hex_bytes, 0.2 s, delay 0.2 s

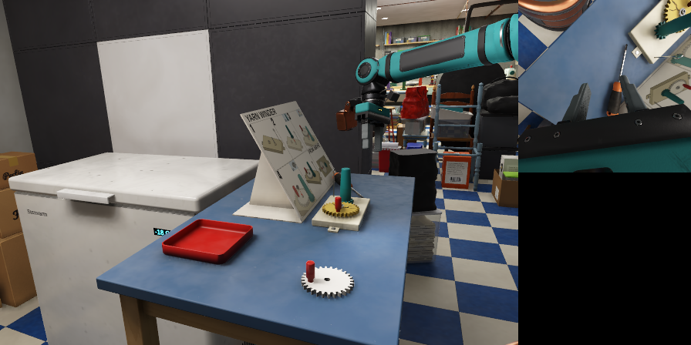R 328 213 1072, -9 94 -34, -78 -28 -56, 47. Camera 347, -1 25 97, 100 5 0

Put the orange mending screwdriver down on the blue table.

77C7E986E8897CB2C094D
